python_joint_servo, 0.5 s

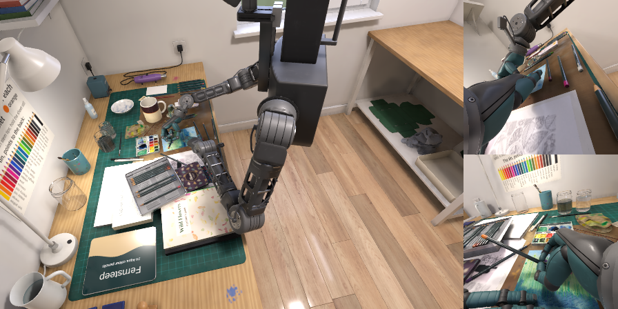R joints 35 29 -51 81 81 -41 13, 559 -13 764, -27 65 -70, 93 38 -1, 0, tips 17 36 106, 19 53 107, 6 45 62, -10 44 56. L joints 8 29 -48 115 14 -46 14, 424 -4 726, 19 -18 -97, -71 66 -26, 21, tips 55 -104 75, 23 -133 108, 4 -146 109, -15 -135 107. Torso joints 369. Base. Camera 23 804 1678, 18 -64 -75, -98 -22 -5
right.servo_j([0.614, 0.501, -0.892, 1.421, 1.412, -0.722, 0.227])
right.gripper.move(0.000)
right.move_thumb(0.017, 0.036, 0.106)
right.move_index(0.019, 0.053, 0.107)
right.move_middle(0.006, 0.045, 0.062)
right.move_ring(-0.010, 0.044, 0.056)
left.servo_j([0.136, 0.502, -0.837, 1.998, 0.251, -0.802, 0.238])
left.gripper.move(0.021)
left.move_thumb(0.055, -0.104, 0.075)
left.move_index(0.023, -0.133, 0.108)
left.move_middle(0.004, -0.146, 0.109)
left.move_ring(-0.015, -0.135, 0.107)
torso.move(0.369)
base.move(0.000, 0.000, 0.000)

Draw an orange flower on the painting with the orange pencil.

right.servo_j([0.606, 0.508, -0.892, 1.436, 1.407, -0.719, 0.236])
right.move_thumb(0.018, 0.051, 0.099)
right.move_index(0.023, 0.037, 0.092)
right.move_middle(0.006, 0.045, 0.063)
left.servo_j([0.147, 0.496, -0.849, 1.982, 0.264, -0.851, 0.236])
left.gripper.move(0.006)
left.move_index(0.023, -0.123, 0.116)
left.move_middle(0.004, -0.144, 0.111)
left.move_ring(-0.015, -0.132, 0.110)
